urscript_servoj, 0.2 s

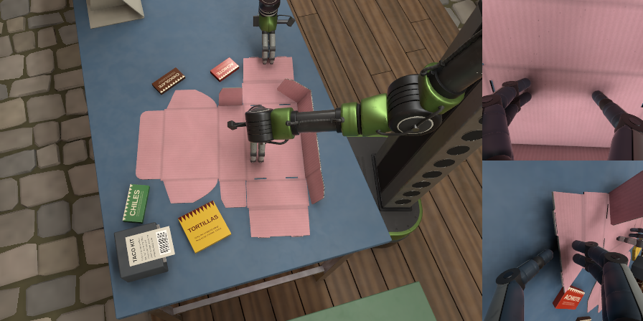R joints 8 2 73 -5 -75 -100, 449 -206 32, -3 58 -82, -3 82 58, 29, tips 0 -23 145, 12 22 147, -12 23 147. L joints -6 9 63 42 -71 83, 488 105 18, 1 0 -100, 1 -100 0, 93, tips 0 55 145, 12 -56 146, -12 -55 145. Torso joints 807. Base. Camera 532 677 1105, 0 -43 -90, -100 -1 0
servoj([0.1472, 0.0429, 1.2789, -0.0860, -1.3083, -1.7393]) # right
rq_move(197) # right
set_thumb([0.000, -0.023, 0.145]) # right
set_index([0.012, 0.022, 0.147]) # right
set_middle([-0.012, 0.023, 0.147]) # right
servoj([-0.1107, 0.1528, 1.0994, 0.7356, -1.2468, 1.4411]) # left
rq_move(67) # left
set_thumb([0.000, 0.055, 0.145]) # left
set_index([0.012, -0.056, 0.146]) # left
set_middle([-0.012, -0.055, 0.145]) # left
set_torso([0.807])
set_base([0.000, 0.000, 0.0000])

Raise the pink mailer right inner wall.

servoj([0.0759, 0.0313, 1.2947, -0.0906, -1.3183, -1.6657]) # right
set_thumb([0.000, -0.023, 0.146]) # right
set_middle([-0.012, 0.023, 0.146]) # right
servoj([-0.1086, 0.1620, 1.0438, 0.7479, -1.2237, 1.4115]) # left
rq_move(75) # left
set_thumb([0.000, 0.054, 0.145]) # left
set_index([0.012, -0.052, 0.147]) # left
set_middle([-0.012, -0.052, 0.147]) # left
set_torso([0.806])
set_base([0.000, 0.000, -0.0001])
